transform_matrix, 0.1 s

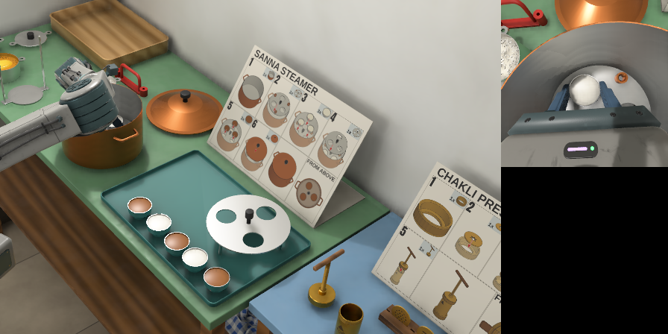R 672 -12 45, 48 -13 -87, -27 -96 -1, 56. Camera -628 -1066 1271, 70 33 -64, 49 -87 8
matrix: 0.831 -0.274 0.484 0.672 -0.240 -0.962 -0.132 -0.012 0.501 -0.006 -0.865 0.045; gripper: 0.056

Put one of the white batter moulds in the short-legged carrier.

matrix: 0.832 -0.274 0.483 0.672 -0.241 -0.962 -0.131 -0.012 0.500 -0.007 -0.866 0.045; gripper: 0.069
